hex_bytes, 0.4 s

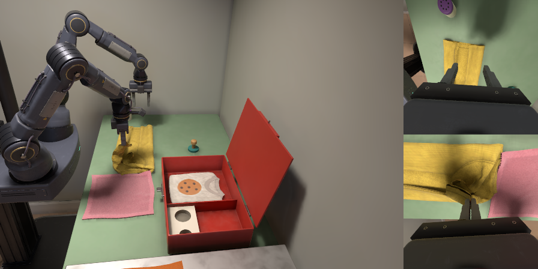R -294 700 1076, 0 100 0, 27 0 -96, 2. L -268 652 1380, 0 100 0, 99 0 17, 60. Base. Camera 815, 4 51 86, 100 -7 0

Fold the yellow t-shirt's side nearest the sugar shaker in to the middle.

7F386C71280480274FFD37FC7FD7FC80080080073B800800800
